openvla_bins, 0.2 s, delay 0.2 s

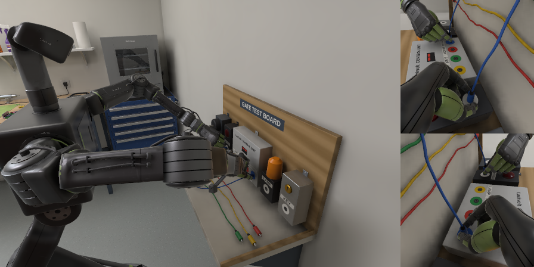R 191 165 849, 73 50 47, -30 -38 87, 1, tips 17 36 124, 16 58 125, 7 45 63, -10 43 56, -22 41 51. L 112 69 1058, 75 45 48, -32 -39 86, 9, tips 16 -29 125, 15 -64 126, 6 -43 74, -10 -40 66, -22 -40 59. Base. Camera 585, -4 -91 -42

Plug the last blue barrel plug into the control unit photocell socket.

128 128 128 128 128 128 18 128 123 128 127 132 128 128 128 128 128 128 128 128 128 128 128 128 128 128 128 128 26 128 128 128 128 128 128 128 128 128 128 128 128 128 128 128 128 128 128
